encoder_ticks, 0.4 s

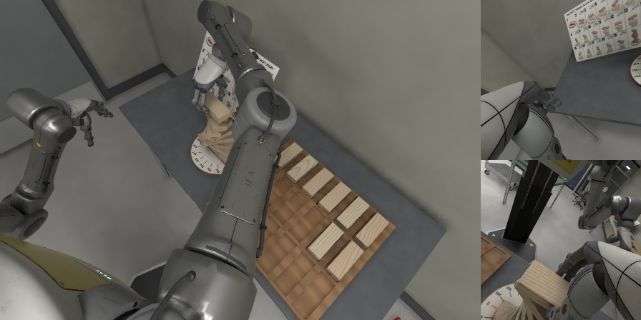R joints 81 15 -55 48 108 -105 -99, 666 11 1005, 0 0 -100, -88 48 0, 45, tips 13 19 134, 26 80 136, 7 80 136, -11 47 60. L joints 6 23 -6 140 7 -109 33, 476 337 949, -1 0 -100, -97 -26 1, 104, tips 9 10 133, 25 -112 135, 6 -113 135, -11 -113 131. Torso joints 768. Base. Camera 175 -276 1587, 48 19 -86, 37 -93 1
2971,2218,1420,2598,3275,852,926,45,13,19,134,26,80,136,7,80,136,-11,47,60,2114,2307,1982,3645,2133,804,2418,104,9,10,133,25,-112,135,6,-113,135,-11,-113,131,768,0,0,2048

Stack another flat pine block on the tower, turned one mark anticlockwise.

2965,2211,1418,2588,3268,856,915,30,14,36,131,25,72,134,7,72,134,-11,46,60,2114,2307,1982,3645,2133,804,2419,104,9,10,133,25,-112,135,6,-113,135,-11,-113,131,768,0,0,2048
